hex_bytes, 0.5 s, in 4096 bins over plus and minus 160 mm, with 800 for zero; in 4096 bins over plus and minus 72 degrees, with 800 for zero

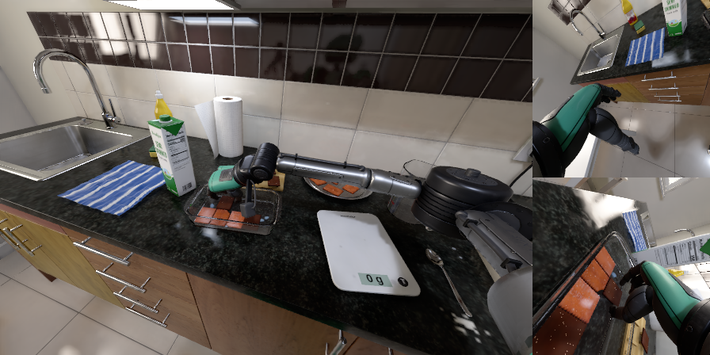R -101 362 431, -2 89 45, -99 -7 10, 29, tips 15 16 124, 15 76 125, 7 44 67, -10 41 59, -22 41 54. L -494 158 43, 0 100 0, 31 0 -95, 96, tips 15 12 123, 21 -106 124, 4 -106 125, -13 -107 122, -28 -104 102. Base. Head -19 25. Camera 1295, 3 55 84, 100 -5 0

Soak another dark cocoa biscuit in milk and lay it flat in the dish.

60672B60B8208127EAA987FB7EC7FF80082A8008007FF84B8028068117F780A821800800800800800800000800800800800800800800800800800800800800800800800800800800800
